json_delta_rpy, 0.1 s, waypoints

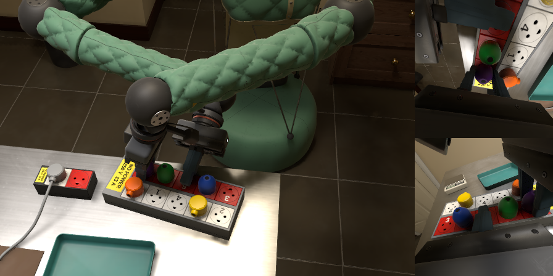R 884 -290 53, 87 -35 -33, -38 -93 -1, 0. L 849 -377 57, -7 -16 -98, 93 -37 0, 36. Camera 1450 -251 836, -65 1 -76, 4 100 -2

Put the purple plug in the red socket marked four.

{"right": {"position": {"x": 0.1, "y": -0.8, "z": -18.0}, "rotation": {"roll": 0.3, "pitch": 2.3, "yaw": 0.4}}, "left": {"position": {"x": 0.4, "y": -0.4, "z": 3.2}, "rotation": {"roll": 0.5, "pitch": -0.4, "yaw": -0.1}, "grip": 0.40}}
